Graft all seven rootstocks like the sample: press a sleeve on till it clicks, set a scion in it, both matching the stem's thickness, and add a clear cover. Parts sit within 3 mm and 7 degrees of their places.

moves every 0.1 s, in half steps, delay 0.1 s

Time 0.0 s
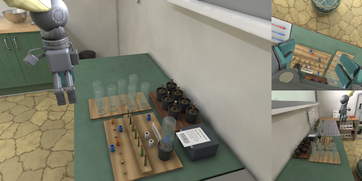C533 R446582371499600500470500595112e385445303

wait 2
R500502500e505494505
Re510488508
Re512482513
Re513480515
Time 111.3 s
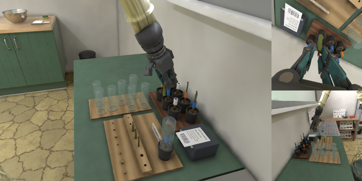C533 R534595413540589523450500587019e458444358

R549508595
R549508595
R549510593
R549514593e547566527
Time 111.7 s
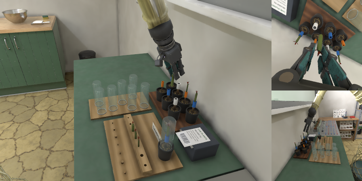C533 R547597436540589523450500587019e476459357

R549520593
R547528586
R539536576
R522538550
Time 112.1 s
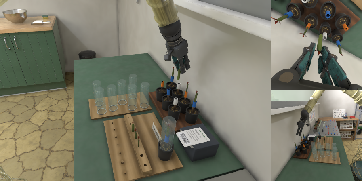C533 R558601455540589522451500587019e484475365

R507532524
R500518508
R498506502
hold
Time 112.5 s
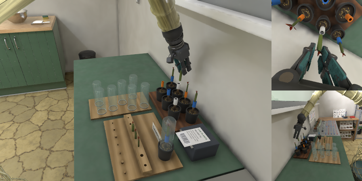C533 R560606460540589523450500587019e485479369

hold
hold
hold
R498508502
R497516503
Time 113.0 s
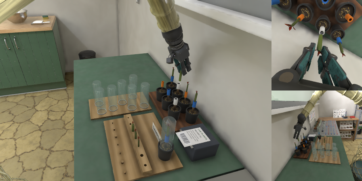C533 R560607460540589523450500587019e485479369

R497520503e507514504
R500520502e508514502
R500518500e503510507
R498518502e500508510
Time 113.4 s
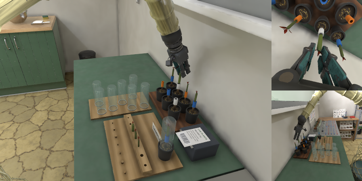C533 R560611461540589523450500587019e486481371

R498518502e500510508
R498516500e501508506
R500508500e501504504
Re500500502
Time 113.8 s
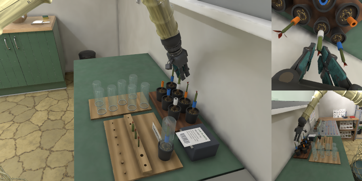C533 R560615461540589523450500587019e486483373

hold
R498500500
R498500500500500500511
hold
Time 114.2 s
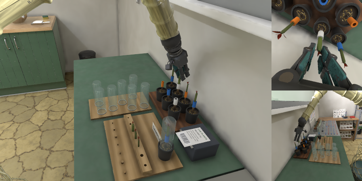C533 R560615461540589523450500587019e486483373

hold
hold
hold
hold
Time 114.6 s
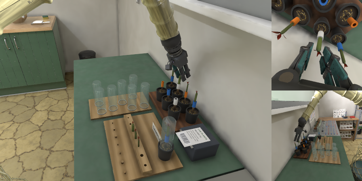C533 R560615461540589523450500587030e486483373

hold
hold
R495486497
R485470493
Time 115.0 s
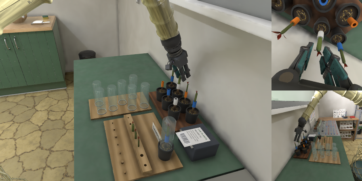C533 R559614461540589523450500587030e485482372

R469450481
R453436469
R440434456
R430448446500496502500e462424457
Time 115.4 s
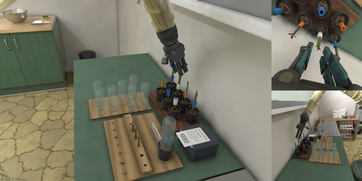C533 R553604456541588524450500587030e481473369

R424476436494488507500e486446432
R423502430492478510500e510472414
R425524429491476512500e517488420
R427536429491478512500e518496434
